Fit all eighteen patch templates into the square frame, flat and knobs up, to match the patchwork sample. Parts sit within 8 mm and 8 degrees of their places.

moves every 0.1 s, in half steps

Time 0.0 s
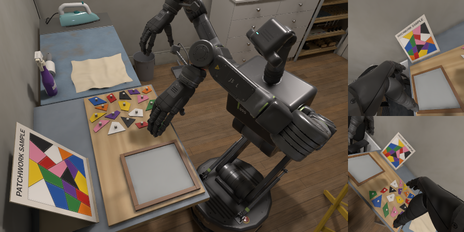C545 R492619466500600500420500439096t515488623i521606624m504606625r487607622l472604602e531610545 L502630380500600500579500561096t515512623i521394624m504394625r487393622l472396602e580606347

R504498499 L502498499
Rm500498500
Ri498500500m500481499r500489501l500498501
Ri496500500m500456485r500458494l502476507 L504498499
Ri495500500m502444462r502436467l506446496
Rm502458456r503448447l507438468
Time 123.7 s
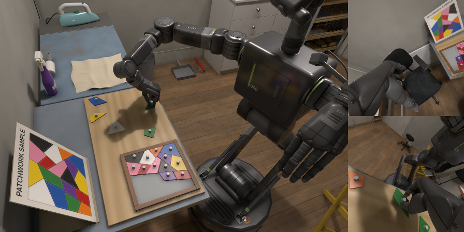C545 R483686461500600500599500516001t515535625i516558626m506544566r490542559l478541553e495625518 L574605331500600500579500561096t515512623i521394624m504394625r487393622l472396602e652602320

R506492356500550500500e470498417
R508498351500552500500e475506415
R510498351498552501500e479506414
R510498351498552501500e483504413
R508500351498552501500e487506412
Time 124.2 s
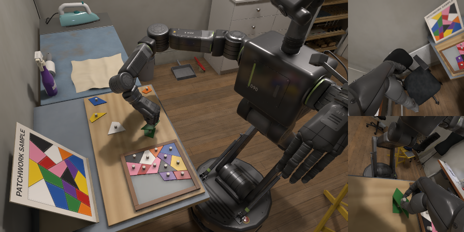C545 R485685426501600501597500475001t515535625i516558626m506544566r490542559l478541553e489626498 L574605331500600500579500561096t515512623i521394624m504394625r487393622l472396602e652602320

R507498349498552501500e492504410
R507498349498552501500e499502410
R507498349499552503500e504502406
R507500354499552503500e508502406
R508502362499550503500e513502409
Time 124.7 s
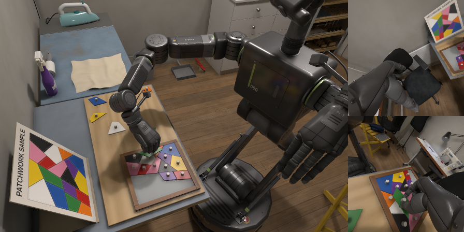C545 R487685391501600501578500437001t515535625i516558626m506544566r490542559l478541553e489626475 L574605331500600500579500561096t515512623i521394624m504394625r487393622l472396602e652602320

R506506375498546501500e517502414
R505510403496534501500e517504433
R501516436497524503500
R500522468499512503500
R499524490t502508498
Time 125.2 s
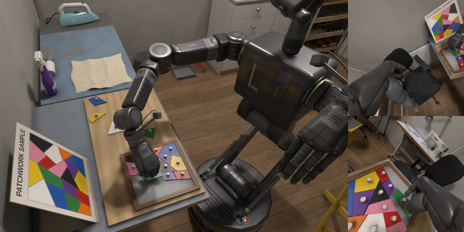C545 R489688370500600501559500420001t515535625i516558626m506544566r490542559l478541553e493627460 L574605331500600500579500561096t515512623i521394624m504394625r487393622l472396602e652602320

R498518501
R499506503498500501500
hold
R501498504
R501498504
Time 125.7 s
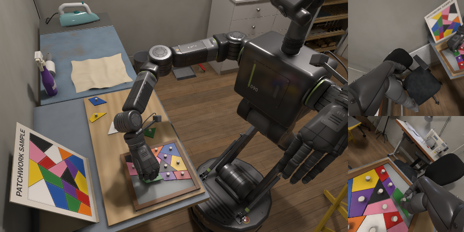C545 R489691369500600500559500419001t515535625i516558626m506544566r490542559l478541553e493629460 L574605331500600500579500561096t515512623i521394624m504394625r487393622l472396602e652602320

R501500504500504500500
R499504504500508500500
R499508504500510500500
R499512504
R500512506
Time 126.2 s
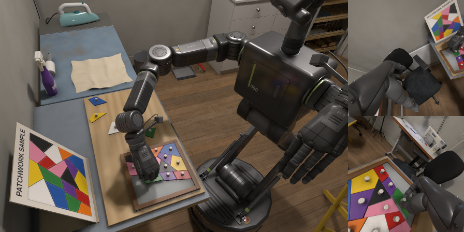C545 R489693370500600500555500417001t515535625i516558626m506544566r490542559l478541553e492629461 L574605331500600500579500561096t515512623i521394624m504394625r487393622l472396602e652602320

R501508510
R501502510
R501500508
hold
R501500504
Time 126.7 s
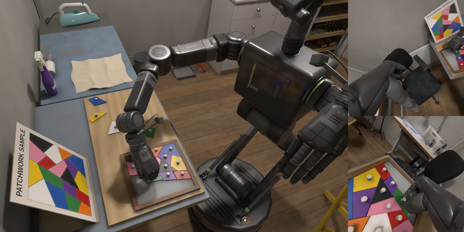C545 R489694371500600500555500417001t515535625i516558626m506544566r490542559l478541553e492630462 L574605331500600500579500561096t515512623i521394624m504394625r487393622l472396602e652602320

hold
hold
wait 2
R500500506
hold
hold
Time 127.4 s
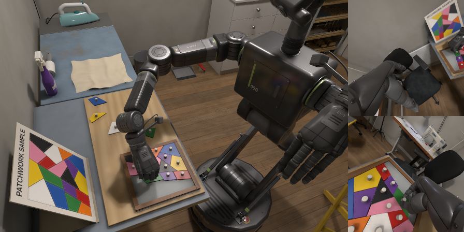C545 R489694371500600500555500417000t515535625i516558626m506544566r490542559l478541553e492630463 L574605331500600500579500561096t515512623i521394624m504394625r487393622l472396602e652602320

hold
R499498504t501504499i500496499
R499496504t501500500i500499500
Rt500499500i500501500
R501494504t500498500i500501500
R501486502t500497500i500502499
R498476505t500497500i500502499
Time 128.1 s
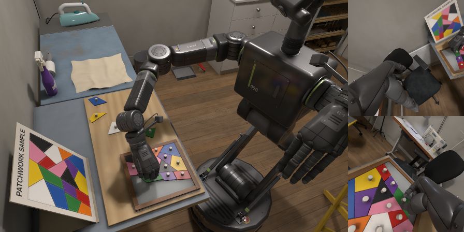C545 R489693371500600500555500417004t515533625i516560626m506544566r490542559l478541553e492630463 L574605331500600500579500561096t515512623i521394624m504394625r487393622l472396602e652602320

R488464515500504500500t500492500i499508499m500500502r500500502l500500502
R475458532500508500500i499508500m500499505l500500503e491472535
R452462559498514501500l501498505e486472558
R433476582500518500500i500502500m500500505r500500502l501498503e486484577
R415488603500522500500m500500502r500500502l501499503e488492589
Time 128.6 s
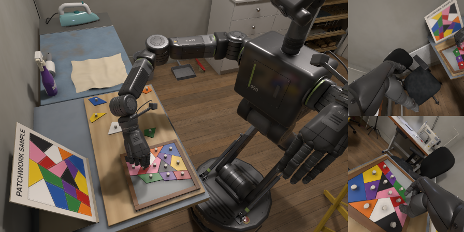C545 R481686380500600500549500413015t515526625i515568626m507543571r490541562l479539558e489625473 L574605331500600500579500561096t515512623i521394624m504394625r487393622l472396602e652602320

R407496612500524500500m500500502r500500502e493496589
R402496616500526500500m500500502r500500502e496500588
R402498616500526500500r500500502l500500501e500500580
R404500615500526500500e504504573
R404496615500526500500r500499501e508500565
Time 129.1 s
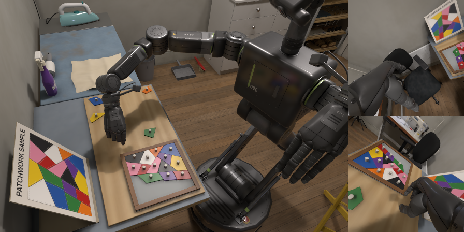C545 R455686409500600500528500404015t515526625i515568626m507543574r490541565l478539560e488625493 L574605331500600500579500561096t515512623i521394624m504394625r487393622l472396602e652603320

R404496615500526500500r500499501e508504554
R404498615500526500500e505504540
R404500615500526500500
R406502613502526499500
R412506606502524499500
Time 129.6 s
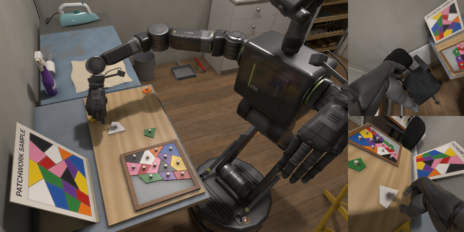C545 R432686436501600500506500400015t515526625i515568626m507543574r490540566l478539560e490626502 L574605331500600500579500561096t515512623i521394624m504394625r487393622l472396602e652602320

R419512598501522502500
R439524576501518502500
R459530552501512502500
R481522525
R492508509
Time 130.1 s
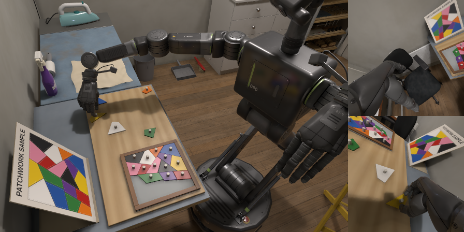C545 R420691449500600500496500400015t515526625i515568626m507543574r490540566l478539560e489631499 L574605331500600500579500561096t515512623i521394624m504394625r487393622l472396602e652602320

R500498500
hold
hold
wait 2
R501496497
hold
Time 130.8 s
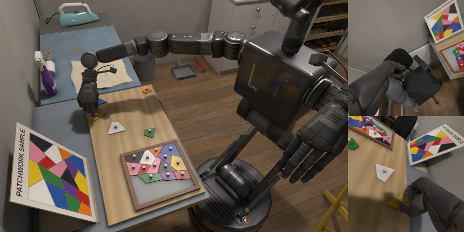C545 R420691449500600500496500400015t515526625i515568626m507543574r490540566l478539560e489631498 L574605331500600500579500561096t515512623i521394624m504394625r487393622l472396602e652602320

hold
hold
R502506499t500504500i500497500
R502516499t500506500i500495500
R504522501t500506500i500495500
R503518501t500505500i500494500
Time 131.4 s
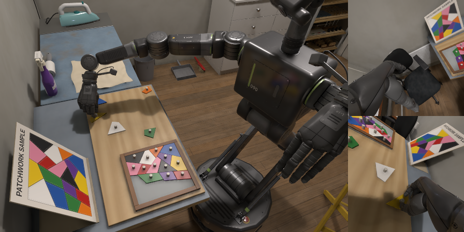C545 R420694449500600500496500400008t515531625i515564626m507543574r490540566l478539560e489633497 L574605331500600500579500561096t515512623i521394624m504394625r487393622l472396602e652602320

Rt500505500i500494500
Rt500505500i500494500
R503498501t500506500i501494500
Rt500502499i500498499
Rt501506498i501494498m500500499r500500499l501500499
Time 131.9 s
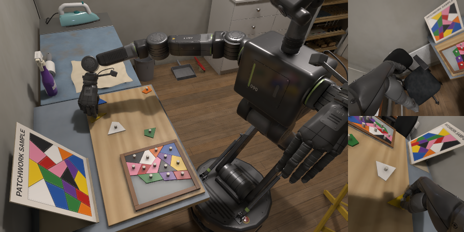C545 R420695449500600500496500400001t515535625i516559626m507543574r490540566l478539560e489634497 L574605331500600500579500561096t515512623i521394624m504394625r487393622l472396602e652602320

Ri501493497m500500497r500500497l501500497
Rt501507498i501493498
Rm500500497r500500497
R502494499m500500497r500500497l500500498
R502486499m500500497l500500498
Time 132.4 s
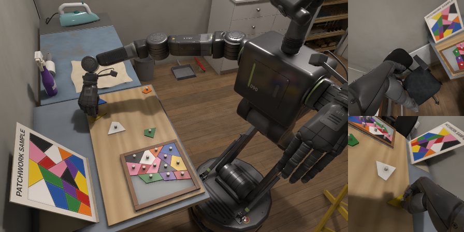C545 R420696449500600500496500400000t515536625i516558626m507544570r490540562l479539556e489634497 L574605331500600500579500561096t515512623i521394624m504394625r487393622l472396602e652602320

R504476499e499480509
R505466496500504500500m500500497r500501498l500501498
R512458485500512500500
R521456469500522500500
R536464450500536500500
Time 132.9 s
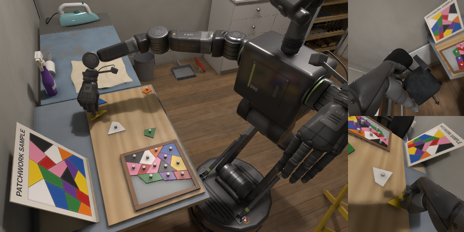C545 R421689447500600500491500400000t515536625i516558626m507544567r490541559l478540554e490628503 L574605331500600500579500561096t515512623i521394624m504394625r487393622l472396602e652602320

R547474429500550500500
R555486420500556500500e509450531
R557492419498556501500e503444508
R554496424498554501500
R552496425497552499500
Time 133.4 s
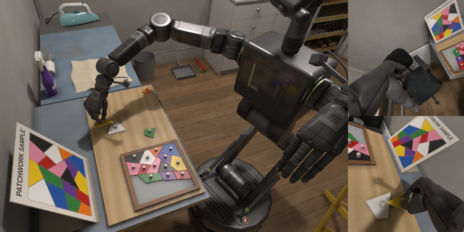C545 R432686431500600501453501412000t515536625i516558626m507544566r490541559l478540554e492617509 L574605331500600500579500561096t515512623i521394624m504394625r487393622l472396602e652602320

R549496426499550498500e492464458
R547498429499550498500e491486456 Le499504498
R547498429500552500500e490506453
R556496415498562501500e486522435
R566498397501574502500e486520393 Le505496502
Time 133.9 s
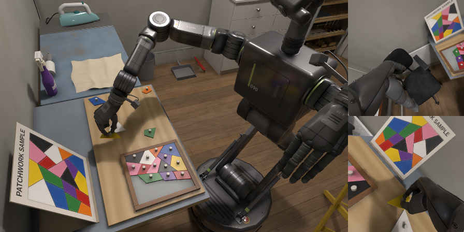C545 R444685414501600500422501438000t515536625i516558626m507544566r490541559l478540554e490614498 L574605331500600500579500561096t515512623i521394624m504394625r487393622l472396602e651603320

R577496380501584502500e494510352
R581492373499588503500e509498323
R582498375498590501500e529506306
R580500377500588500500
R578500382500586500500
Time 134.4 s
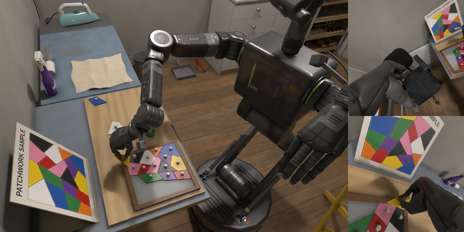C545 R464686383500600500400500507000t515536625i516558626m507544566r490541559l478540554e493616459 L574605331500600500579500561096t515512623i521394624m504394625r487393622l472396602e652602320

R574502390500580500500
R563508413500564500500
R545514440500544500500
R524520471500524500500e554540441
R509524490e527536474
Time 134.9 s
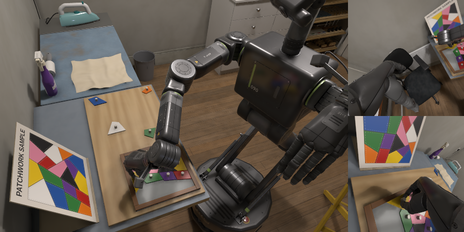C545 R477688364500600500414500552000t515536625i516558626m507544566r490541559l478540554e513626428 L574605331500600500579500561096t515512623i521394624m504394625r487393622l472396602e652602320

R501518502498502501500
hold
hold
hold
R501498502
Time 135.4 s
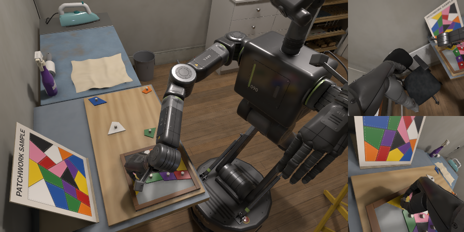C545 R477691364500600500415500553000t515536625i516558626m507544566r490541559l478540554e513629428 L574605331500600500579500561096t515512623i521394624m504394625r487393622l472396602e652602320

hold
R501502504
R504506505500498500500
R504512505e500518500
R503512503e502522499
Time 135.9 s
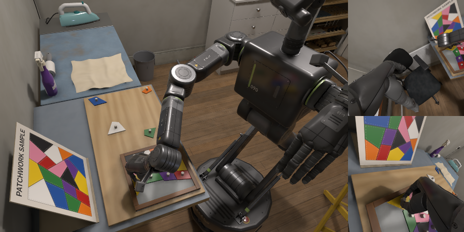C545 R477692364500600500415500552000t515536625i516558626m507544566r490541559l478540554e513630428 L574605331500600500579500561096t515512623i521394624m504394625r487393622l472396602e652602320

R499510504e503520501
R494504508e497514503
R492500509e498510505
R496502508e499512503
hold
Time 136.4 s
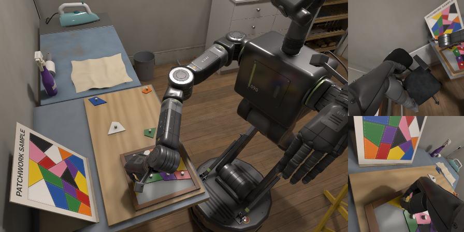C545 R477694365500600500415500552000t515536625i516558626m507544566r490541559l478540554e512633429 L574605331500600500579500561096t515512623i521394624m504394625r487393622l472396602e652602320

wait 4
R501496502t500504499i501495499
Rt500501500i500499500
R501494502t500499500i500501500
R501492502t500499500i500501500
R501486504t500498500i500502500
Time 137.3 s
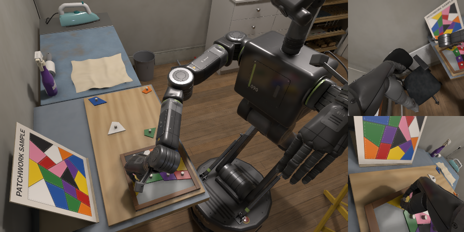C545 R477694365500600500415500552003t515534625i516560626m507544566r490541559l478540554e513633429 L574605331500600500579500561096t515512623i521394624m504394625r487393622l472396602e652602320

R500478506t500497500i499503500
R501466521500502500500t500494500i499506500m500500502r500500502l500500501
R501458540500504500500t500493500i499507500m500500505r500499504l500499503
R499464572500508500500r500499504l501499504
R498474600500512500500i500503499m499500505r500500504l501499504
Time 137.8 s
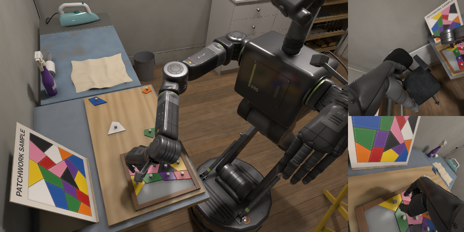C545 R477687371500600500416500554013t515527625i515567626m507544570r490540562l478539556e506630436 L574605331500600500579500561096t515512623i521394624m504394625r487393622l472396602e652602320

R498488623500514500500m499500502r500500502e433480606
R500494635500516500500m500500502r500500502l500500502e439452612
R500498642501516497500m500500502r500500502e451428610
R501498644501516497500e463432608
R501498645501518497500e471452613
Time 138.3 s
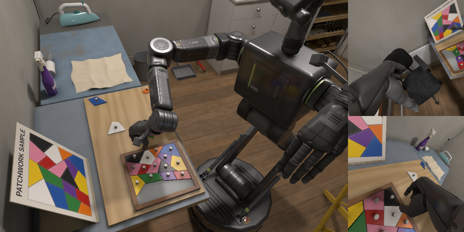C545 R476685401499600499423500563015t515526625i515568625m506543574r490540566l478539559e492619462 L574605331500600500579500561096t515512623i521394624m504394625r487393622l472396602e652602320

R501500644501518497500e478478615
R501500644501518497500e485490623
R499502644502516499500
R501498644500516500500
R500498642502516499500
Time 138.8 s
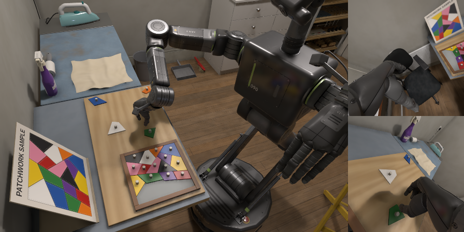C545 R475685435500600500432500573015t515526625i515568625m506543574r490540566l478539560e489616491 L574605331500600500579500561096t515512623i521394624m504394625r487393622l472396602e652602320

R500498642502518499500
R501500639502516499500
R502500641500516500500e543502631
R501498639500516500500
R499498640500518500500
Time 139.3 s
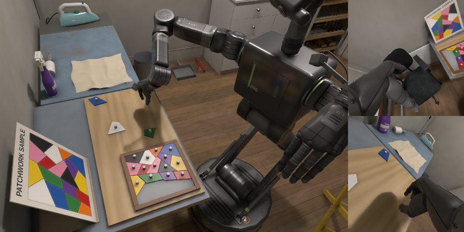C545 R475686468500600499442500582015t515526625i515568625m506543574r490540566l478539560e497618522 L574605331500600500579500561096t515512623i521394624m504394625r487393622l472396602e652602320

R501500637502516499500
R501508631502516499500
R501516620502514499500
R500524591500512500500
R500528561
